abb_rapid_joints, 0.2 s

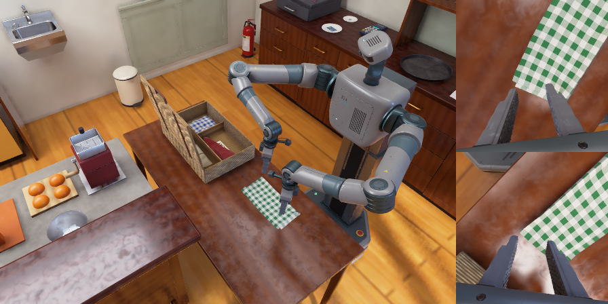R joints 99 36 -116 126 80 -71 141, 486 -165 117, 5 -3 -100, 78 63 1, 46. L joints 94 25 -109 105 -92 70 27, 575 72 118, 2 -4 -100, -79 -61 1, 45. Torso joints 785. Base. Camera 1287 671 1403, -39 -58 -71, -82 57 -1
T_ROB_R: MoveAbsJ [98.6,36.2,-115.8,125.7,80.4,-71.0,141.0], vmax, fine, tool0;
T_ROB_R: g_MoveTo 45.9;
T_ROB_L: MoveAbsJ [94.2,24.9,-108.6,104.5,-91.7,70.2,26.8], vmax, fine, tool0;
T_ROB_L: g_MoveTo 44.8;
Set_torso [784.8];
Set_base [0.0,0.0,0.0];

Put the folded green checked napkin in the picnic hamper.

T_ROB_R: MoveAbsJ [99.1,33.8,-117.5,127.0,77.6,-71.2,135.4], vmax, fine, tool0;
T_ROB_R: g_MoveTo 48.9;
T_ROB_L: MoveAbsJ [93.6,23.2,-108.4,101.6,-91.3,70.9,36.6], vmax, fine, tool0;
T_ROB_L: g_MoveTo 48.8;
Set_torso [786.6];
